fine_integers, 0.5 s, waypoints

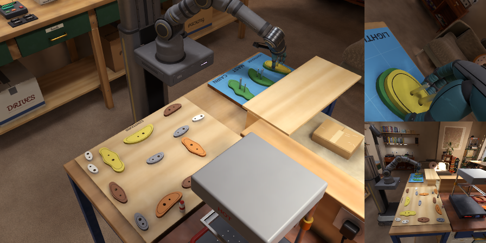R 495 245 41, 2 0 -100, -17 99 0, 39, tips 13 14 104, 18 66 105, 3 65 105. Base. Camera 1191 -889 916, -56 47 -69, 66 75 -2
49537,24481,4135,-2699,31148,-34,3937,1305,1373,10442,1766,6625,10531,305,6515,10521,0,0,0

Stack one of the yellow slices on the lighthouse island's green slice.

49537,24470,4139,-2700,31149,-36,4840,1296,984,10459,1781,7005,10547,296,6959,10537,4,-15,-1
